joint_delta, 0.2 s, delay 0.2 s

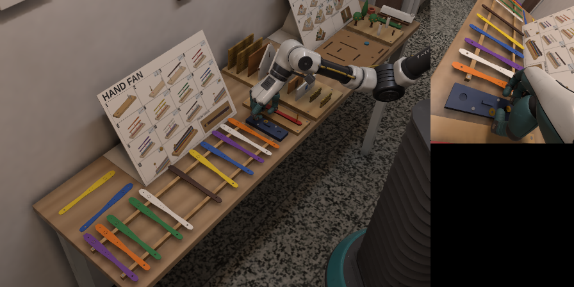R joints 21 22 97 41 -81 -26, 530 -293 822, 1 1 -100, 85 53 2, 13, tips 17 27 106, 17 66 108, 6 43 74, -10 41 66, -21 39 60. Torso joints 324. Base. Camera 757 834 1866, -4 -70 -72, -100 6 0

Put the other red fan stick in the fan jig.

R539508416530524433499t500500500i500497499m500500500r500500500l500500500 B500500500
